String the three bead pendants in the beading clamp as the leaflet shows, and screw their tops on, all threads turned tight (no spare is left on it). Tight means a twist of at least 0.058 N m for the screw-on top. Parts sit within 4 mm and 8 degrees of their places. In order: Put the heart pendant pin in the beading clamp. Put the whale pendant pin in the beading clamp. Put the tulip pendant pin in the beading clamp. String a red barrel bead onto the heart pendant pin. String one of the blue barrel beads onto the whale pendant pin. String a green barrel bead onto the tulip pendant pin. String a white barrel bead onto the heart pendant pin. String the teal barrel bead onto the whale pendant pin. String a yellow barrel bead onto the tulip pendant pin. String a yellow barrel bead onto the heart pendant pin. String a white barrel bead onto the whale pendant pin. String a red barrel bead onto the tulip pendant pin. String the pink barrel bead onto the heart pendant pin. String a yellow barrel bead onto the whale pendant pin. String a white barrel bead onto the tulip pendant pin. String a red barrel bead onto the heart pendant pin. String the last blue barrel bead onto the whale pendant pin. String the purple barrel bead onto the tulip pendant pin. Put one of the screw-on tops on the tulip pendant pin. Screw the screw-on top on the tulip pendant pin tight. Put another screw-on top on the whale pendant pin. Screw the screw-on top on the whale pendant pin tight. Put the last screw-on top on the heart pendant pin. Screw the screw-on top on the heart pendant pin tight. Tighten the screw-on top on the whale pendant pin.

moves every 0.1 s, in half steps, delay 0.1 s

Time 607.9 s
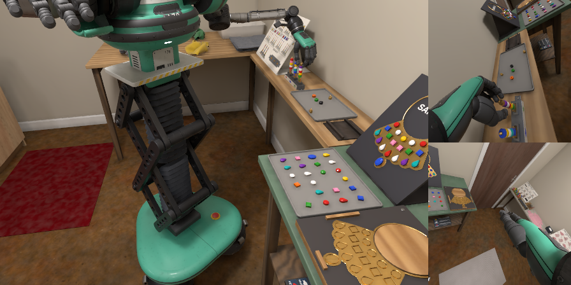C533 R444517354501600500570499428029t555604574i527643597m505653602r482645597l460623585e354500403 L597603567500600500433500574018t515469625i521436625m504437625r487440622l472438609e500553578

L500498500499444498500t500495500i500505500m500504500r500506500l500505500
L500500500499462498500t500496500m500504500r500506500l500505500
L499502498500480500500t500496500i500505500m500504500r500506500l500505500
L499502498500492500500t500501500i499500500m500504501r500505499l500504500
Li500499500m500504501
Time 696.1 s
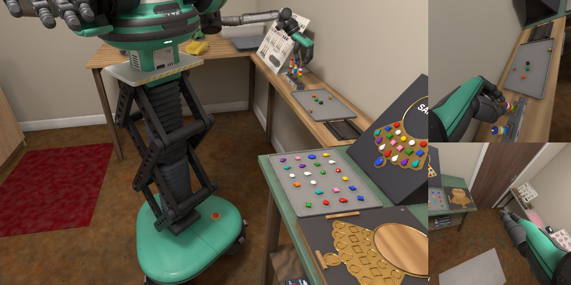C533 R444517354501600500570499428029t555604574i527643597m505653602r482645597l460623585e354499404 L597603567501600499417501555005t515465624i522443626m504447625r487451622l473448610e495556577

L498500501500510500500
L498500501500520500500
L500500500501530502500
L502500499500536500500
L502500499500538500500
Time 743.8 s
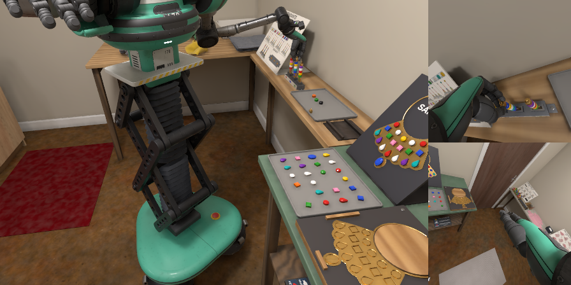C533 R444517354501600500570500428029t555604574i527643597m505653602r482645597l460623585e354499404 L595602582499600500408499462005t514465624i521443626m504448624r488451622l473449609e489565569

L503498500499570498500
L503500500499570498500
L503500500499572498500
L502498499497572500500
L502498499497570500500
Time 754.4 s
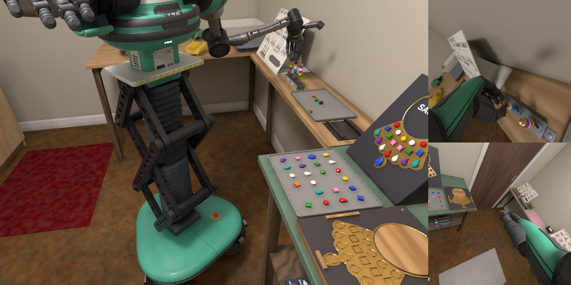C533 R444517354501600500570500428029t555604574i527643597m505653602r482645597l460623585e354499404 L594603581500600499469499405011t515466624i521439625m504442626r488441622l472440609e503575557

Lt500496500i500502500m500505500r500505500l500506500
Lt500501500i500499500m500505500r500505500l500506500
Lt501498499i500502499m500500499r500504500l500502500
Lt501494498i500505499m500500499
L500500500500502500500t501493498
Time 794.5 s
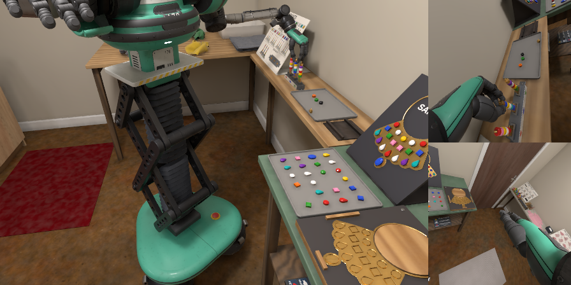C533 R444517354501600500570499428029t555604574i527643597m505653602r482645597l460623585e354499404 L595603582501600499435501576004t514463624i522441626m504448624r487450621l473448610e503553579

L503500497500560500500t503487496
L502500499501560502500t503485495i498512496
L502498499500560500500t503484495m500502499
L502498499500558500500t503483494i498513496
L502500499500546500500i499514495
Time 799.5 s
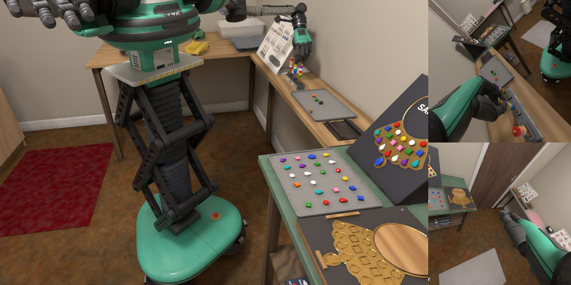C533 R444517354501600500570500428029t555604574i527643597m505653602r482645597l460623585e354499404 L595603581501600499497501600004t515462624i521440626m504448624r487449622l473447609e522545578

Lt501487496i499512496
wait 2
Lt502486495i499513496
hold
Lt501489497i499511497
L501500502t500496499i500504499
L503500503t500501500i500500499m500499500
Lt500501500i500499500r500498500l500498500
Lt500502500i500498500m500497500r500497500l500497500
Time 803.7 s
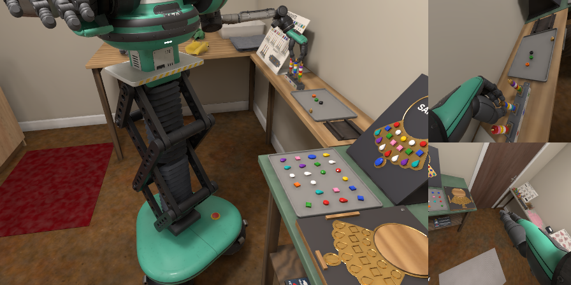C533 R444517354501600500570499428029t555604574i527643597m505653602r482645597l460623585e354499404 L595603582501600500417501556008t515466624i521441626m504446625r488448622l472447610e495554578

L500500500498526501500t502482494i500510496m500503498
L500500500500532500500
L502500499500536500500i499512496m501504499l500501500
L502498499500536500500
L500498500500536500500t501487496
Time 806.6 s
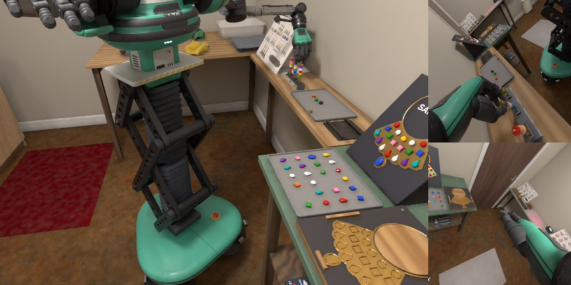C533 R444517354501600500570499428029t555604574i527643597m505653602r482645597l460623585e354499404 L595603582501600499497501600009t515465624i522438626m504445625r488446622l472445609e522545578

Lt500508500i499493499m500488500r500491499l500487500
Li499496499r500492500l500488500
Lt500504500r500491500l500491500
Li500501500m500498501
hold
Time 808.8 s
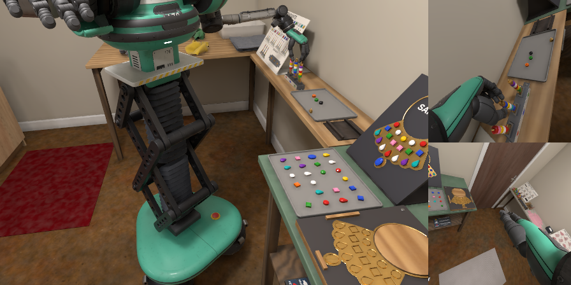C533 R444517354501600500570500428029t555604574i527643597m505653602r482645597l460623585e354499404 L595603582501600499417501556015t515469624i521438625m504439626r488437621l472437610e495555578

L500500500500498500500t500496500i500505500m500506500r500504500l500506500
Lt500496500i500506500m500506500r500505500l501506500
Lt500501500i500501500m500506500r500505500l501505500
Lt500496499i500504499m500501499r500507500
L500500500500502500500t501489496i499506497m500501498r500506500
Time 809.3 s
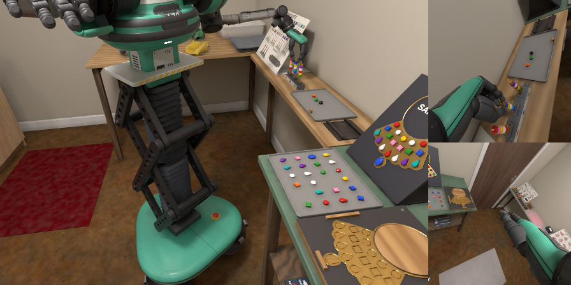C533 R444517354501600500570499428029t555604574i527643597m505653602r482645597l460623585e354499404 L595603582501600499416501555008t515467625i521441626m504448626r488444621l473446610e495555578

L500500500500508500500t502482494i499509496m500501498
L500500500500514500500t502482494i499510496
L501500502500524500500t502485495i499512496m500502499r500501500l500501500
L503498500500532500500t501489496r500501500
L503498500500536500500t501492498i500511497m500501500
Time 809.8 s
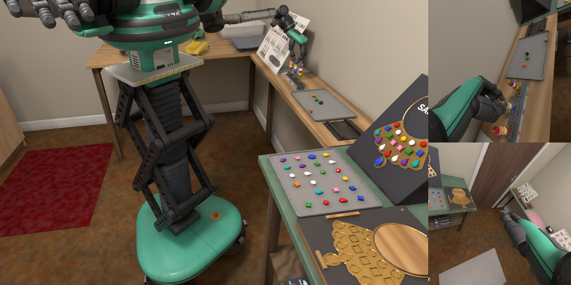C533 R444517354501600500570499428029t555604574i527643597m505653602r482645597l460623585e354499404 L595603582501600499425501566004t515463624i521440626m504448624r488449622l473447610e499554578

L502500499500538500500
L502500499500536500500t501491497e536482505
L503500500501536502500
L503500500501536502500
L502500499500536500500t501489497i498512496m500501500r500502500l500501500
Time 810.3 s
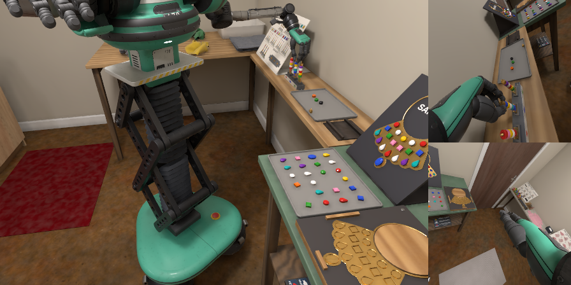C533 R444517354501600500570499428029t555604574i527643597m505653602r482645597l460623585e354499404 L596603581501600499452501588004t515464624i522441626m504449624r488450621l473448610e510550579

L502498499500536500500
L502498499500538500500t501488497r500501500
L502500499500538500500t501487496
L500500500500534500500
L499500498500528500500
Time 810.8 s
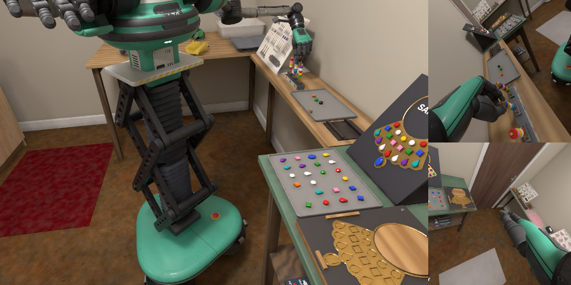C533 R444517354501600500570499428029t555604574i527643597m505653602r482645597l460623585e354499404 L596603581501600499485501599004t515464624i521441626m504449624r488451622l473449610e520546578

L500500500500520500500
L500500500
hold
hold
hold
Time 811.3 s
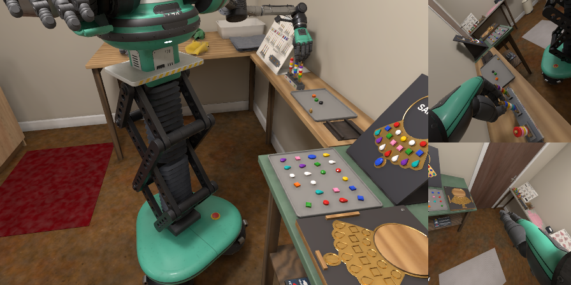C533 R444517354501600500570499428029t555604574i527643597m505653602r482645597l460623585e354499404 L596603581501600498496502600004t515463624i521441626m504449625r488451622l473449610e522545577

hold
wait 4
L498500501501502502500t501493498i500507498
L498500504503504500500t500499500i500501500
Lt500501500i500499500m500499500r500499500l500499500
L500500500500500500500t500502500i500499500m500498500r500498500l500498500
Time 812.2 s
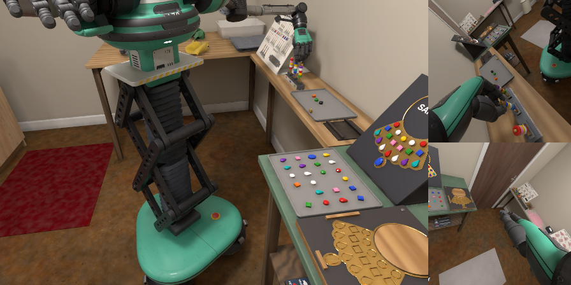C533 R444517354501600500570499428029t555604574i527643597m505653602r482645597l460623585e354499404 L596603582501600500498500600006t515465625i521439627m504449625r488451622l473448610e522544578

Li500498499m500497500r500497500l500497500
Lt500503499i500498499m500496500r500496500l500496500
Lt500507500i499493499m500487501r500493499l499490500
L500498500t500508500m500487501r500488500l500487500
Lt500505501i500496500l500492500
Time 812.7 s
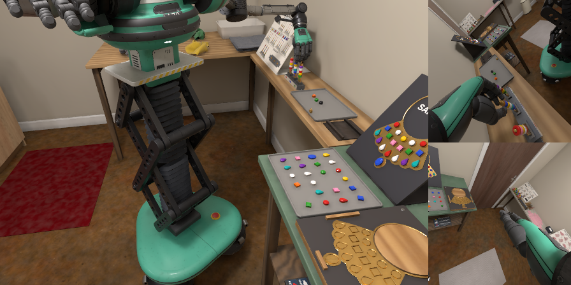C533 R444517354501600500570499428029t555604574i527643597m505653602r482645597l460623585e354499404 L596603581500600499498501600021t515471624i520433626m504437625r488443621l472438610e522545578

Lt500502500r500490501l500493500
Li501501500l500496500
hold
hold
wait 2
L500500500499488498500
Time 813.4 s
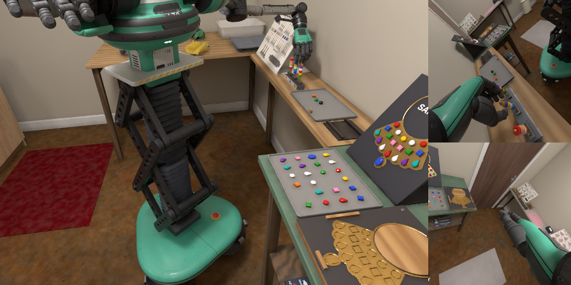C533 R444517354501600500570499428029t555604574i527643597m505653602r482645597l460623585e354499404 L596603581500600499498501600025t515473624i521433626m504433625r488433622l473431610e522545578

L500500500499472498500
L497500500500454500500e448516511
L497500500500442500500
L497500500500436500500
L499498498499434498500
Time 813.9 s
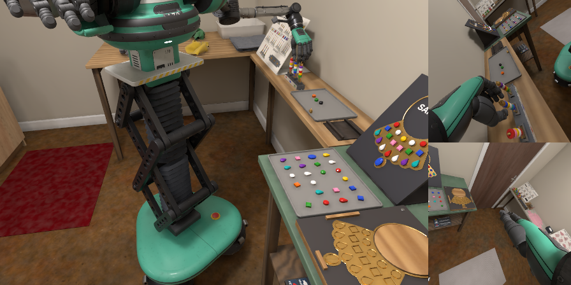C533 R444517354501600500570499428029t555604574i527643597m505653602r482645597l460623585e354499404 L595603582501600499461501592025t515473624i521433626m504433625r488433622l473431610e509550579

L499498498499434498500
L499500498500438500500
L500500500500450500500
L500500500500466500500t500497500i500504500m500503500r500503500l500503500
L500500500500484500500t500495500i500506500m500505500r500506500l500506500e486498502
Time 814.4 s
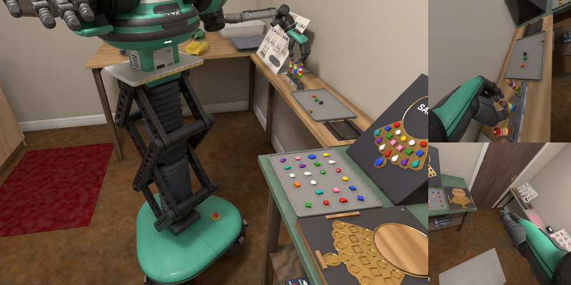C533 R444517354501600500570500428029t555604574i527643597m505653602r482645597l460623585e354499404 L595603581501600500419501559025t515473624i521433626m504433625r488433622l473431610e496554578

Li500506500m500505500
Lt500496500i500506500m500505500r500506500l500506500
L500500500500500500500t499496500i500506500m500505500r500506500l500506500
Lt499496500i500507500m500505500r500506500l500506500
Lt499500500i500502499m500506500r500506500l500506500
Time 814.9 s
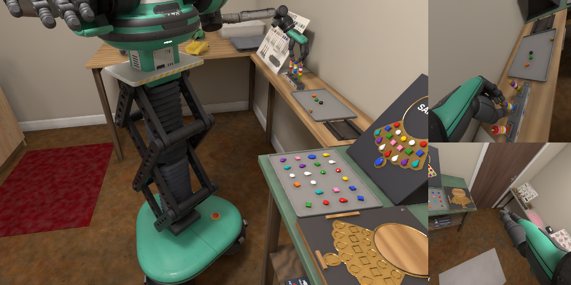C533 R444517354501600500570499428029t555604574i527643597m505653602r482645597l460623585e354499404 L595603582501600500417501555011t515467625i522441626m504441626r488442622l472440610e495553579

Lt500501500m500506500r500506500l500506499
Lm500506500
Lt501494499i499504499m500500499r500504500l500504500
Lt501489497i499507499m500500499
Lt501485495i499508498m500500498
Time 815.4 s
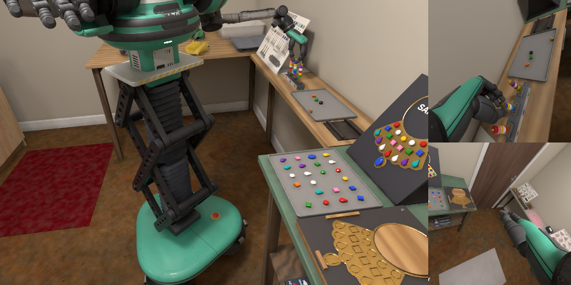C533 R444517354501600500570499428029t555604574i527643597m505653602r482645597l460623585e354499404 L595603582500600500417501555008t515467625i521443625m504447625r487449622l472448609e495553579

L500500500500506500500t501487496i499509497m500502498
L500500500499514498500i499510497m501504498r500501499
L500500500499524498500
L502500499500532500500
L502500499501536502500
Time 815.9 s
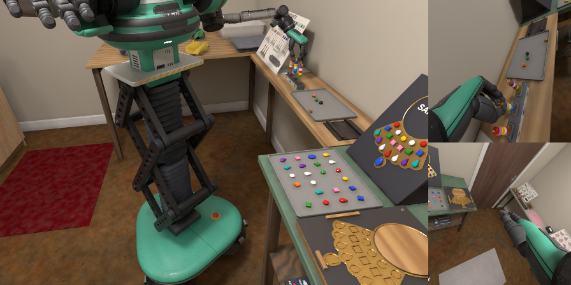C533 R444517354501600500570499428029t555604574i527643597m505653602r482645597l460623585e354499404 L595603581501600499425502566006t515465624i521443626m504446625r488451621l472449610e499553579

L502500499500538500500
L502500499500538500500
L500498497500536500500m500502499
L500498500500536500500
L500500500500536500500
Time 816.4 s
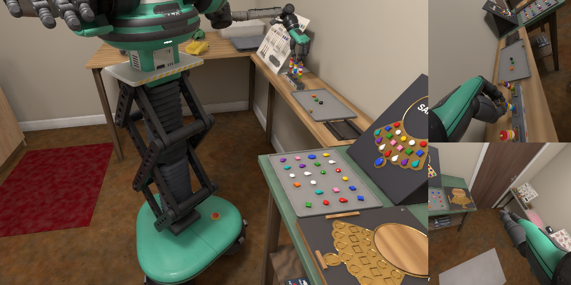C533 R444517354501600500570499428029t555604574i527643597m505653602r482645597l460623585e354499404 L595603581501600499452502588005t516465624i521443627m504447625r488451621l472449610e508550579

L500500500501536502500
L500500500501536502500
L500500500500538500500t499488497i500511496m500501500
L500498500500536500500
L500500500500528500500
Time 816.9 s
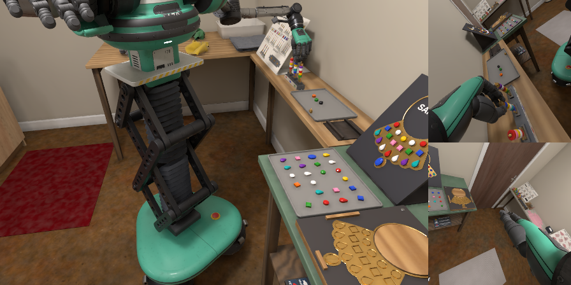C533 R444517354501600500570499428029t555604574i527643597m505653602r482645597l460623585e354499404 L595603581501600498485502599005t515465624i522443626m504447625r488451621l472449610e519546578

L500500500500518500500
L500500500500510500500
Lt501487495m500503498
hold
hold
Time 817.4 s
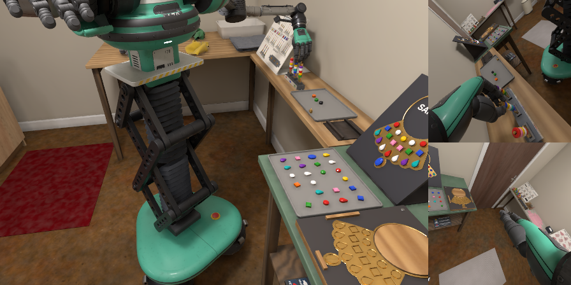C533 R444517354501600500570499428029t555604574i527643597m505653602r482645597l460623585e354499404 L595603581501600498497502600005t514465624i522444626m504446625r488451621l472449610e521545578

Lt501487496
Lt501486496i498511496
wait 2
Lt502485495
hold
L500498500501500502500t501492498i499507498m500502499
Lt500499500i500501500m500501500
L501498502501502502500t500501500i500499500m500499500r500499500l500499500
Lt500501500i500499500m500498500r500498500l500498500
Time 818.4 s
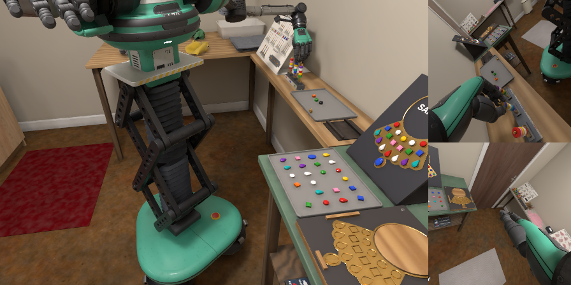C533 R444517354501600500570499428029t555604574i527643597m505653602r482645597l460623585e354499404 L595603581500600499497501600007t514466625i521443627m504445625r488451621l472449610e522545578

L500500500500500500500t500502500i500498500m500497500r500497500l500497500
Lt500502500i500498500m500497500r500496500l500496500
Lt501507500i500491499m500491500r500493499l500488500
Lt501507500m500491500r500488500l500486500
Lt501504500
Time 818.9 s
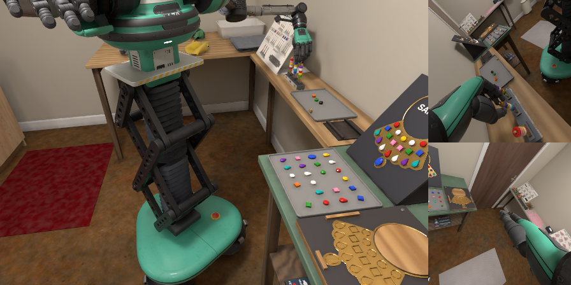C533 R444517354501600500570499428029t555604574i527643597m505653602r482645597l460623585e354499404 L595603581500600499497501600018t514471625i521437626m504439625r488445620l472440610e522545578

Li500498500r500490501l500493500
hold
hold
hold
hold
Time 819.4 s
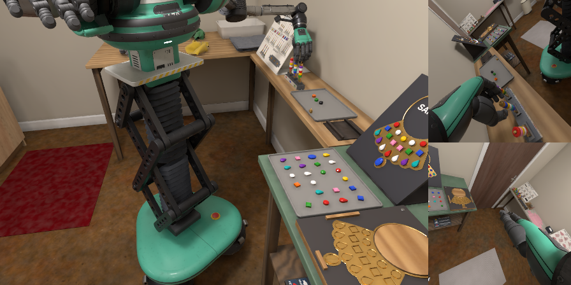C533 R444517354501600500570499428029t555604574i527643597m505653602r482645597l460623585e354499404 L595603581500600499497501600025t515473625i521433626m504434625r488433621l472430610e522545578

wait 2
L500498500500486500500e484500506
L500498500502472499500
L500500500500456497500
L500500500499442498500
L498500501500436500500
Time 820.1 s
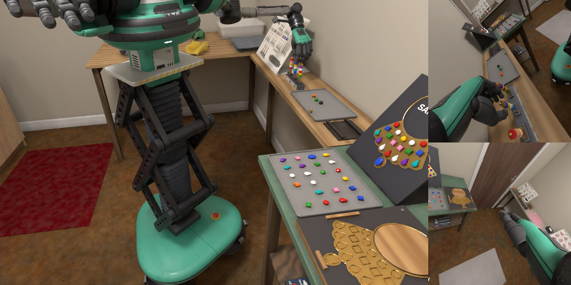C533 R444517354501600500570500428029t555604574i527643597m505653602r482645597l460623585e354499404 L595603581501600499466501594025t515473625i521433626m504434625r488433621l472430610e512548579

L498500501500436500500
L500500500499436498500e435516501
L499500498499438498500
L499498498500450500500
L500498500500464500500t500495500i500505500m500503500r500502500l501504500e472516490
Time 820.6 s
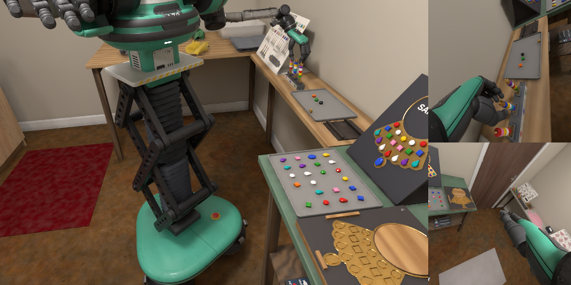C533 R444517354501600500570500428029t555604574i527643597m505653602r482645597l460623585e354500403 L595603581501600500421501561025t515473625i521433626m504434625r488433621l472430610e497553579

Lt500493500i500507500m500505500r500505500l501506500
Lt500493500i500507500m500505500
L500502500500500500500t500494500i500507500m500505500r500505500l500506500
Lt500494500i500507500m500505500r500505500l500506500
Lt500498500i499503500m500505500r500505500l500506500
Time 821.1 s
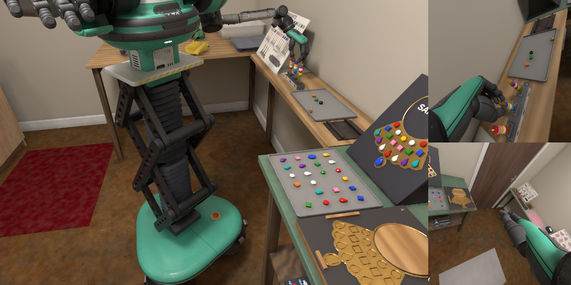C533 R444517354501600500570500428029t555604574i527643597m505653602r482645597l460623585e354499404 L595603582501600500416501555010t515466625i522441627m504441626r488439621l473439610e495554578

Lt500500499i499502499m500506500r500505500l500506500
Lm500506500r500505500l500506500
Lm500506500r500505500
Lt501490498i500507498m501500499r500507500l500504499
Lt502483495i500510497m501500498
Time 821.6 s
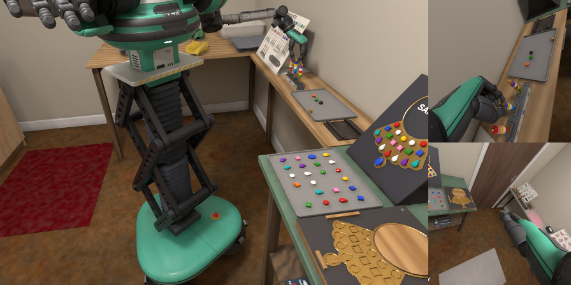C533 R444517354501600500570499428029t555604574i527643597m505653602r482645597l460623585e354499404 L595603582501600500416501555007t515466625i521442626m504448626r487447622l472447610e495554578

L500498500500506500500
L500498500500514500500t501487496i499511497m500502499
L500500500500524500500
L502500499500532500500i498512496m500503499
L503500500500536500500
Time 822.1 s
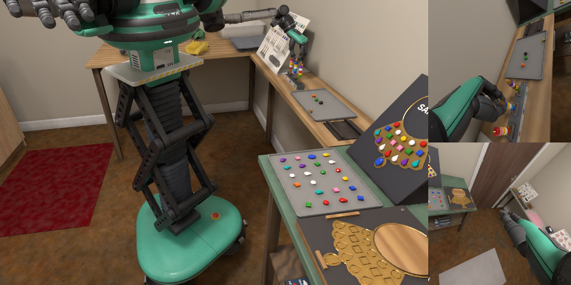C533 R444517354501600500570499428029t555604574i527643597m505653602r482645597l460623585e354499404 L595603581501600500427501568005t515464624i521442627m504447625r487451622l472449609e499553578

L503500500500538500500
L502500499500538500500
L502500499500536500500
L500498500500536500500
L500498500501536502500
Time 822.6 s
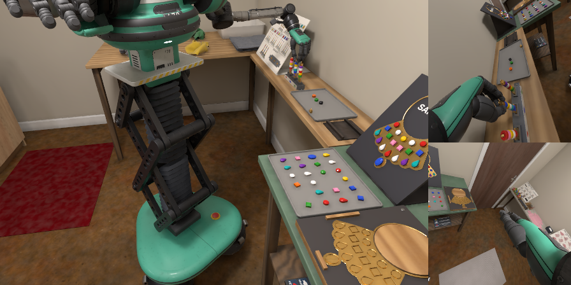C533 R444517354501600500570499428029t555604574i527643597m505653602r482645597l460623585e354499404 L595603581501600499455501589005t515464624i521442627m504447625r487451622l472449609e509550579

L502500499501536502500
L502500499500538500500
L500498500498538501500
L500498500500534500500
L500500500500528500500t502487496m500501499
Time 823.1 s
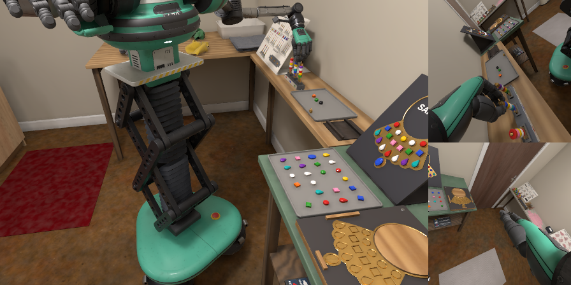C533 R444517354501600500570499428029t555604574i527643597m505653602r482645597l460623585e354499404 L596603581501600499488501599005t515464624i521442627m504447625r487451622l472449609e519547578

L500498500500520500500
hold
hold
hold
hold
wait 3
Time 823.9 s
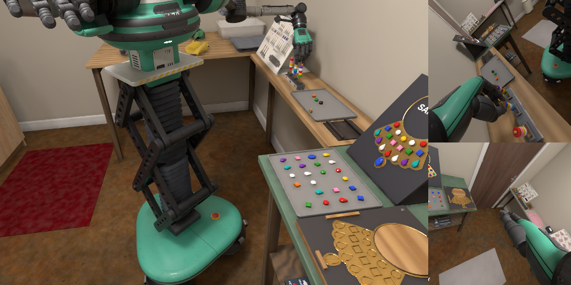C533 R444517354501600500570500428029t555604574i527643597m505653602r482645597l460623585e354499404 L596603581501600499496501600005t515464624i521442627m504447624r487451622l472449609e522545577

hold
L500500500501502502500t501493498i500507498m500501500
L498500501501504502500t500499500i500501500m500501500
Lt500501500i500499500m500499500r500499500l500499500
L498500501500500500500t500502500i500499500m500498500r500498500l500498500
Lt500502500i500498500m500497500r500497500l500497500
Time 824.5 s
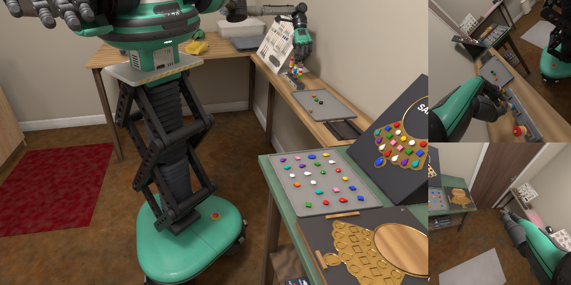C533 R444517354501600500570500428029t555604574i527643597m505653602r482645597l460623585e354499404 L595603581500600499498501600008t515466625i521440627m504446625r488450621l472448609e522545577

Lt500502500i500497500m500496500r500496500l500496500
Lt500507500i499492499m500491500r500493499l500489500
Li500493499m500490501r500488500l500489500
Li500496499m500492501
Lr500490501l500493500
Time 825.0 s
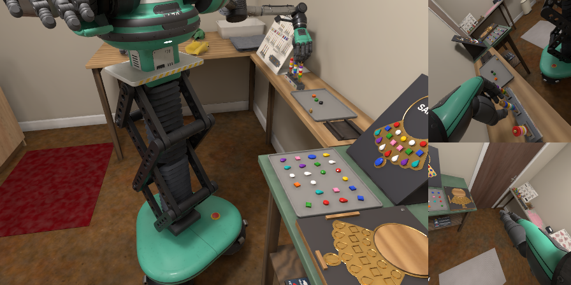C533 R444517354501600500570499428029t555604574i527643597m505653602r482645597l460623585e354499404 L595603581500600499498501600024t515473625i521432626m504435625r487438621l472436609e522545577

Lm500498500
hold
hold
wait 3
L500498500500488500500
L500498500500472500500
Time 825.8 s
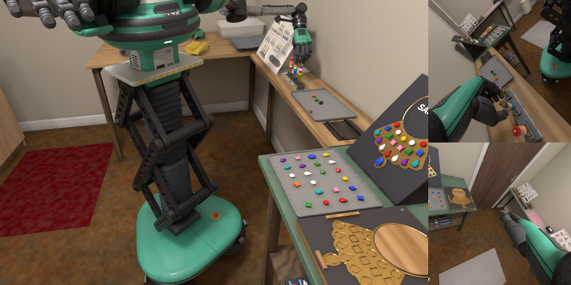C533 R444517354501600500570500428029t555604574i527643597m505653602r482645597l460623585e354499404 L595603581500600499497501600026t515474625i521433626m504433625r487433622l472431609e521546578

L500500500502454499500e450516512
L498500501502442499500
L497498500499436498500
L499498498499434498500
L500500500500434500500
